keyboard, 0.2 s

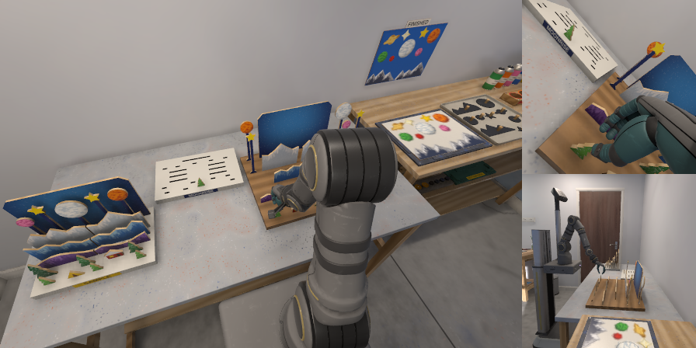R 56 668 445, -1 100 1, -31 -1 95, 17, tips 13 25 105, 18 55 106, 4 54 106. Base. Head -18 49. Camera 760, 0 75 66, 100 0 0

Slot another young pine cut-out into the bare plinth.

> d1 f1 x1
